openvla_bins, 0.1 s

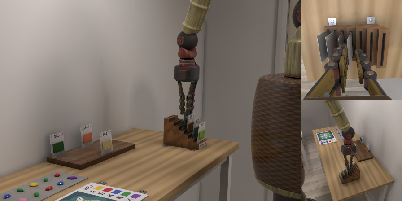R 141 38 1755, -1 99 17, -88 -9 47, 15. Camera 1268, 1 -99 -16

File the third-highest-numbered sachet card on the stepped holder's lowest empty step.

127 120 126 128 128 128 81
